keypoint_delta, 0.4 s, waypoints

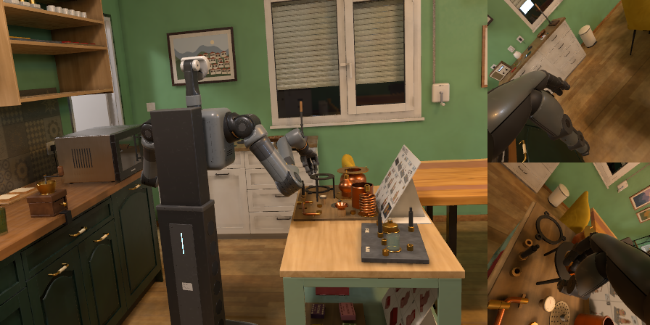R 295 517 2209, 20 97 -11, 49 0 87, 28, tips 17 25 124, 26 70 125, 6 69 124, -13 40 67. L -374 408 2488, 0 100 0, -44 1 -90, 96, tips 17 13 122, 29 -106 123, 6 -107 125, -18 -107 121. Base. Camera 1464, -2 20 98, 100 8 0

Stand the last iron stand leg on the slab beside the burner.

R460537560507501500499501514t500500500i500500500m500500500r500500499 L500500500
